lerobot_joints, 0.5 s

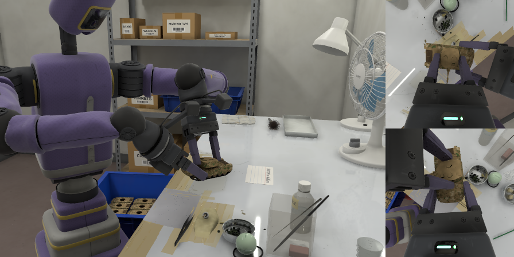R joints 88 10 -80 77 -83 49 -26, 425 152 121, 6 76 -65, 100 -8 0, 50. L joints 90 60 -71 118 70 -85 -130, 425 183 141, 45 -4 -89, -10 -100 0, 37. Torso joints 237. Camera 971 -195 397, -81 51 -28, 53 85 0
{"right_j1.pos": 87.9, "right_j2.pos": 9.5, "right_j3.pos": -80.1, "right_j4.pos": 77.2, "right_j5.pos": -83.3, "right_j6.pos": 48.6, "right_j7.pos": -26.0, "right_grip.pos": 74, "left_j1.pos": 90.3, "left_j2.pos": 59.8, "left_j3.pos": -70.5, "left_j4.pos": 117.9, "left_j5.pos": 70.2, "left_j6.pos": -85.3, "left_j7.pos": -129.7, "left_grip.pos": 55, "t1.pos": 237.4}

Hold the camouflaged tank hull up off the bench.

{"right_j1.pos": 88.0, "right_j2.pos": 9.6, "right_j3.pos": -80.0, "right_j4.pos": 77.2, "right_j5.pos": -83.4, "right_j6.pos": 48.3, "right_j7.pos": -25.7, "right_grip.pos": 66, "left_j1.pos": 92.0, "left_j2.pos": 56.0, "left_j3.pos": -70.7, "left_j4.pos": 111.0, "left_j5.pos": 75.5, "left_j6.pos": -89.8, "left_j7.pos": -133.4, "left_grip.pos": 48, "t1.pos": 237.4}
